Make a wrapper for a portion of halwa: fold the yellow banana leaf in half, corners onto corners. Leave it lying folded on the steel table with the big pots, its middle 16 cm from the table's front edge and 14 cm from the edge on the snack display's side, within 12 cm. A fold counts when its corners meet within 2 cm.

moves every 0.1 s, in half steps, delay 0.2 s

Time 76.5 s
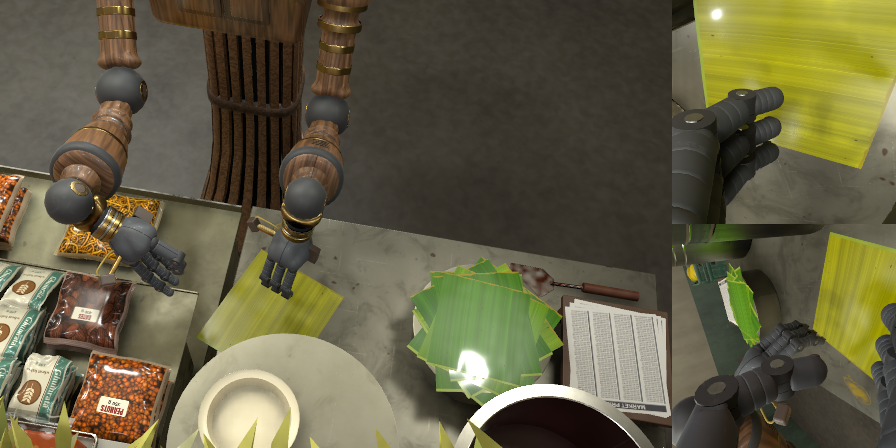C561 R458806386580554473449584517039t500517624i523574647m500574647r477574647e416803483 L501846401488597479550524583091t500599630i523490647m500490647r477490647e520824491

L511572527519502488500
L510568523515500492500
L505546513507500495500
L502524504
L500508500500500500500
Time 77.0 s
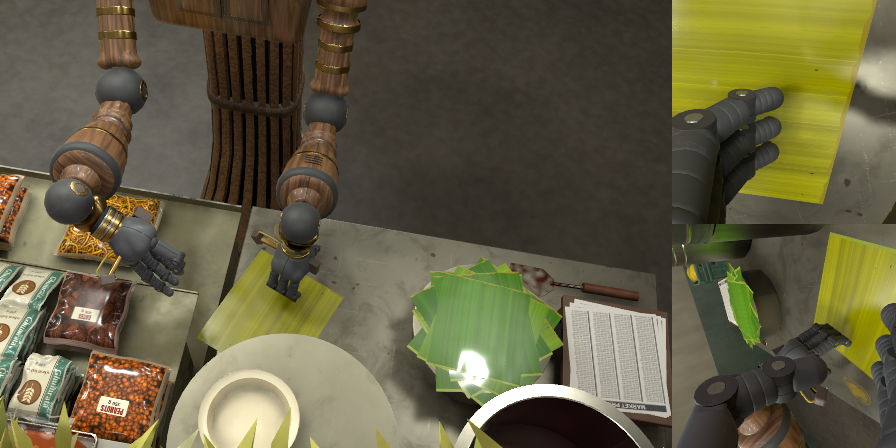C561 R458806386580554473449584517039t500517624i523574647m500574647r477574647e416803483 L504862407496600492552509585091t500599630i523490647m500490647r477490647e519826494

hold
L500500500
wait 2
L500502500
L500506500
hold
L501506506500498500500
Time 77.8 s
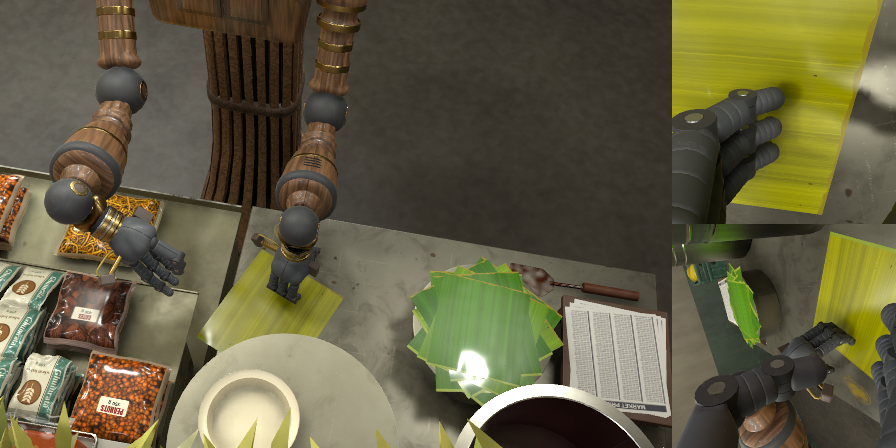C561 R458806386580554473449584517039t500517624i523574647m500574647r477574647e416803483 L504864407495600492552509585090t500599630i523491646m500491646r477491646e519826494

L505508531502490500500
L508508559502484500500
L511508572502480498500
L510508573502480498500
L510508573502480500500
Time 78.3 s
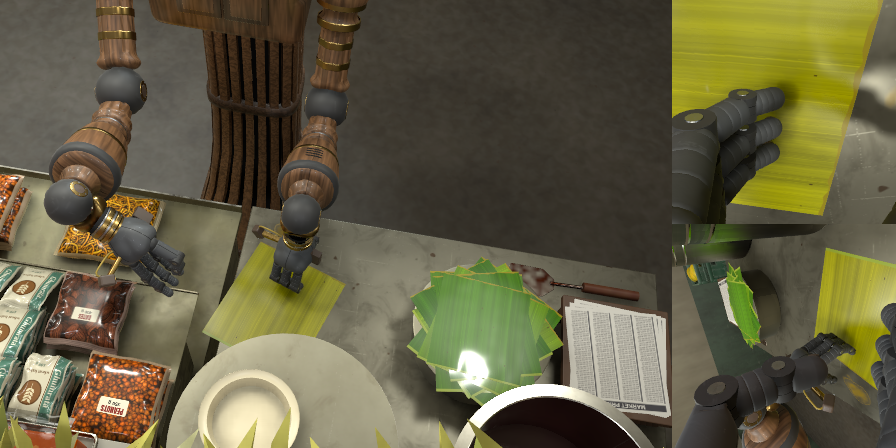C561 R457806386580554473449584517039t500517624i523574647m500574647r477574647e416803483 L505864417496600491542509590091t500599630i523491646m500491646r477491646e520830503

L509508571500480500500
L509510571492480501500
L510514575483478504500
L510516577477478506500
L510518577473482505500
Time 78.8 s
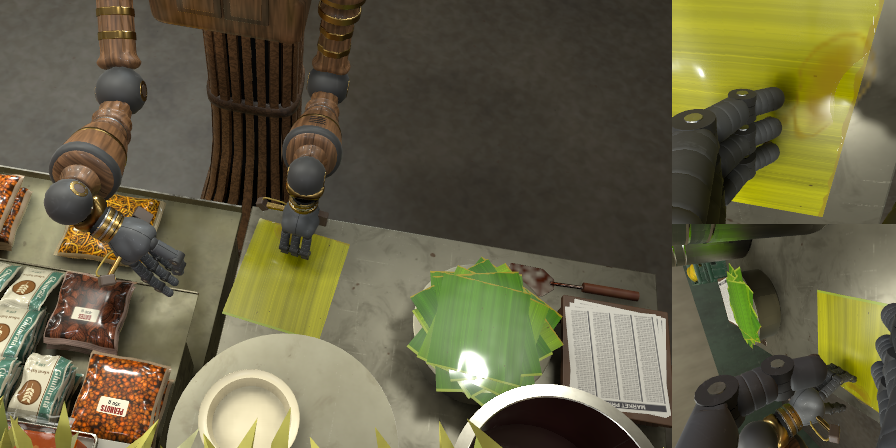C561 R457806386580554473449584517039t500517624i523574647m500574647r477574647e416803483 L508864437496598480521521595091t500599630i523490646m500490646r477490646e521835526

L510522575471488505500
L511526570474496503500
L507524545486500501500
L504520519
hold
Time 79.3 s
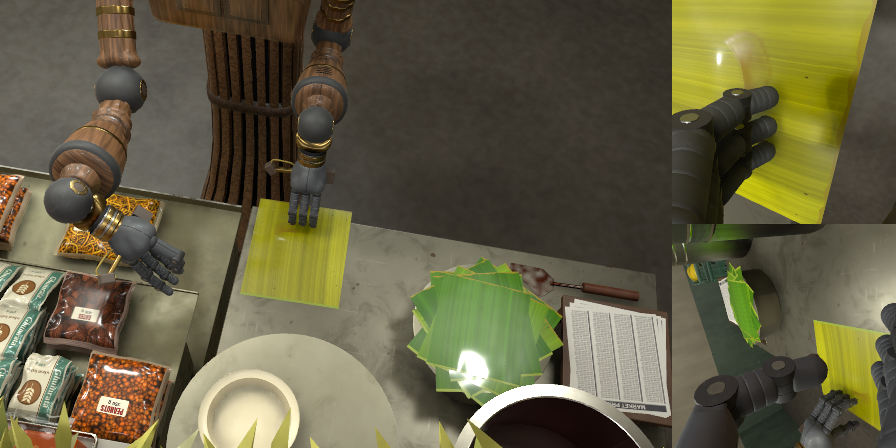C561 R457805387580554473449584516039t500517624i523574647m500574647r477574647e416803483 L510865452494590457514543589095t500599630i523486648m500487647r477487647e523832560

hold
L501506506492500501500
L503494508477500504500
L501490510469500505500
L501492512467500505500
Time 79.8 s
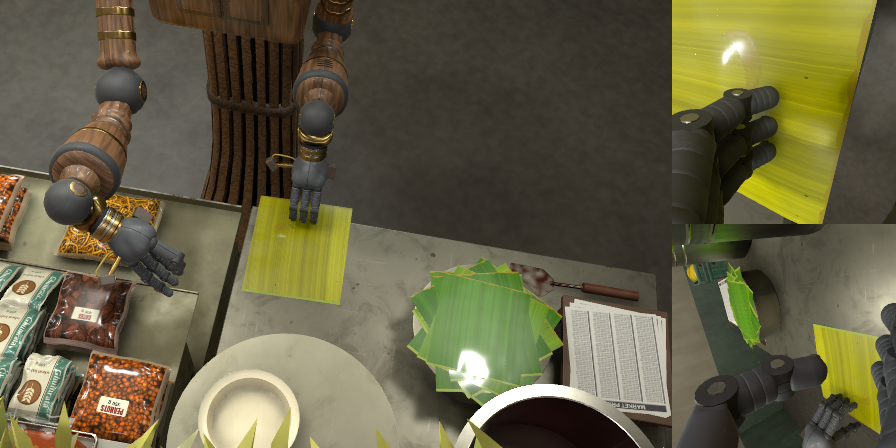C561 R458806386580554473449584517039t500517624i523574647m500574647r477574647e416803483 L510864453492586450513551585092t500599630i523489647m500489647r477489647e523830566

L498496516467500505500
L498500516467500505500
L501506514467500505500
L501508514467500505500
L501510514465500504500
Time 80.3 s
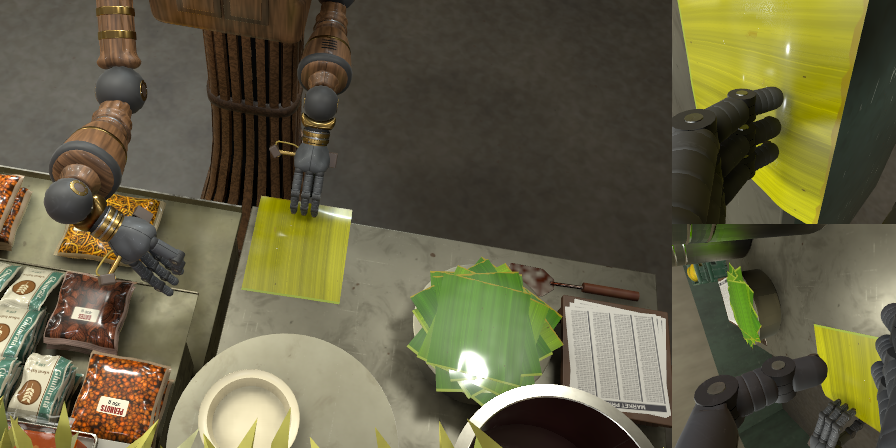C561 R457806386580554473449584517039t500517624i523574647m500574647r477574647e416803483 L510864456488564424510577563091t500599630i523490647m500490647r477490647e525820584

L501512512465500504500
L499512510467502505500
L499512508469500505500
L504508504479498504500
hold
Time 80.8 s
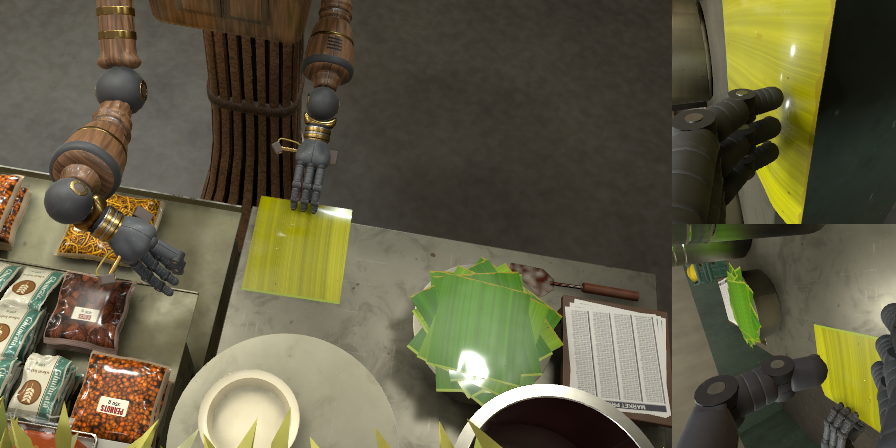C561 R458806386580554473449584517039t500517624i523574647m500574647r477574647e416803483 L510866459486540409506592539091t500599630i523490647m500490647r477490647e527815592

hold
hold
Lt500480512i500499500m500505498r500499500
Lt500474516
Lt500472515
Lt500470512i500499500m500502499r500499500
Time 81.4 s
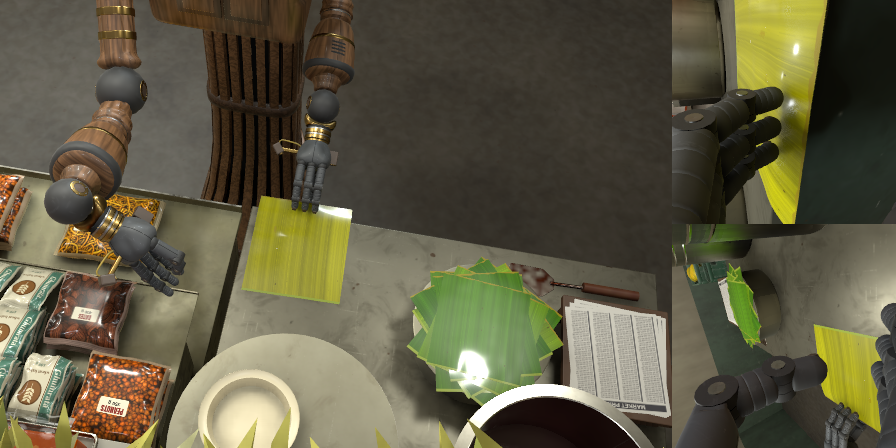C561 R458806386580554473449584517039t500517624i523574647m500574647r477574647e416803483 L510867459486537408505593536082t500592635i523490647m500492646r477490647e528815592

Lt500469508
Lt500468506
Lt500468502
Lt500468499
Lt500469496
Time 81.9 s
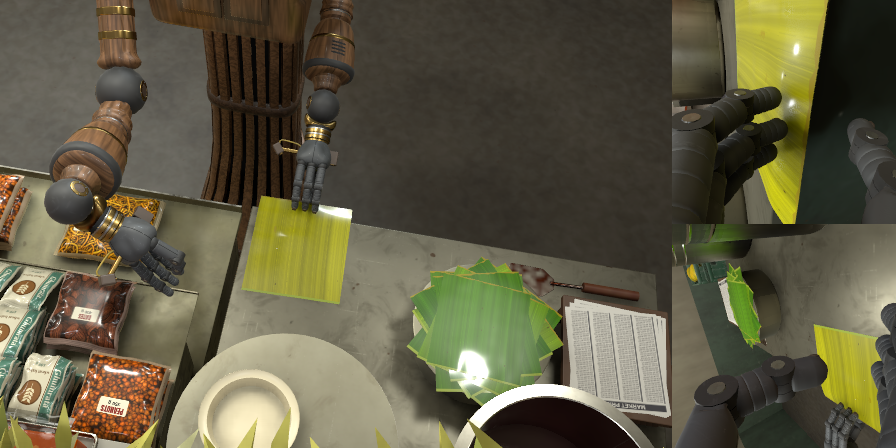C561 R458806386580554473449584517039t500517624i523574647m500574647r477574647e416803483 L510867459486537408505593536032t500544652i523489647m500495644r477489647e528815592

Lt500472493
Lt500479492
Lt500486494
hold
hold
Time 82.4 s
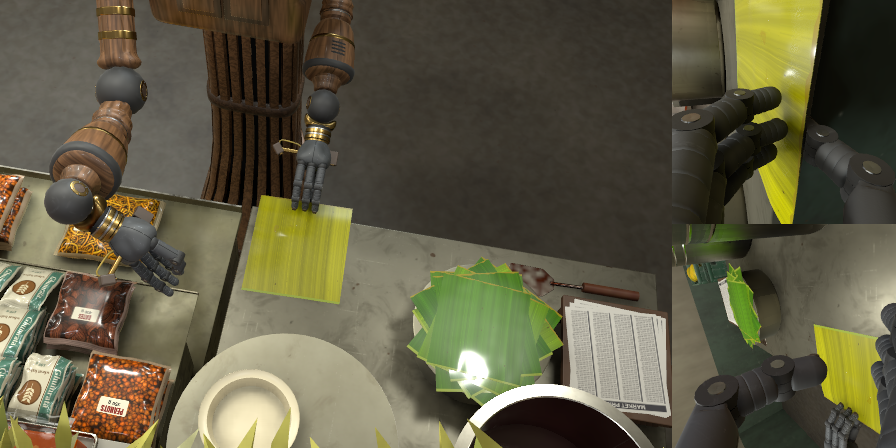C561 R458806386580554473449584517039t500517624i523574647m500574647r477574647e416803483 L510867459486537408505593536000t500511645i523489647m500493645r477489647e528815592

hold
L500472498t500495497
L501444492500502498500
L498436484506502497500
L497436476510502497500
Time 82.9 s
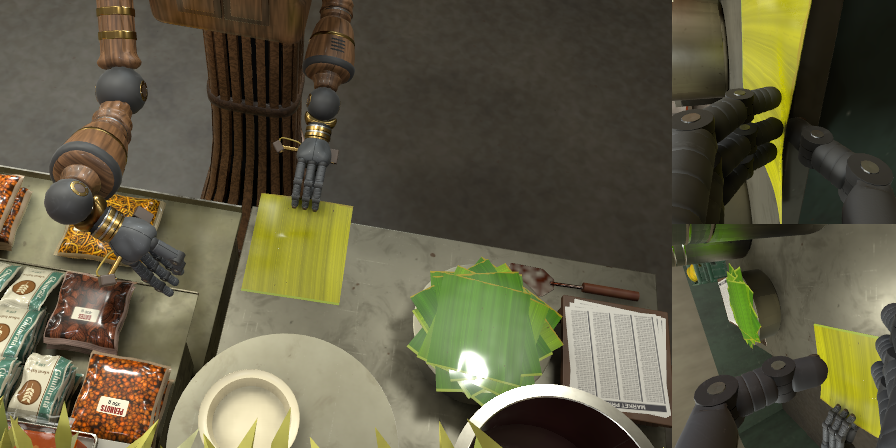C561 R458806386580554473449584517039t500517624i523574647m500574647r477574647e416803483 L510861458486537408506593536000t500509645i523489647m500492645r477489647e528814593

L495438467512502499500
L496444463514502499500
L496444461516504498500
L494444459519506496500
L492446459521506496500
